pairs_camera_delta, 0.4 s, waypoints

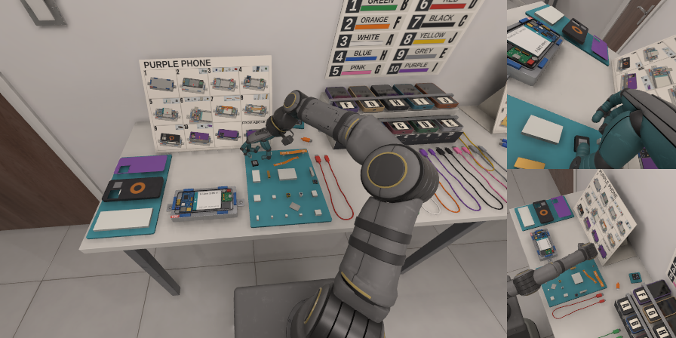R 7 -34 716, -3 77 64, -97 -19 18, 20, tips 13 16 90, 14 61 91, 5 37 62. Base. Head -5 48. Camera 555, 0 -67 -74

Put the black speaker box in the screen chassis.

position x=-6 y=-5 z=+30 rotation rx=-3.4 ry=-16.0 rz=-18.3 grip=-1 thumb thumb_x=+1 thumb_y=+1 thumb_z=+0 index index_x=+0 index_y=+1 index_z=+0 middle middle_x=-1 middle_y=+0 middle_z=+1 | base forward=+0 left=+0 turn_left=+0.0 | head pan=-0.1 tilt=+0.0
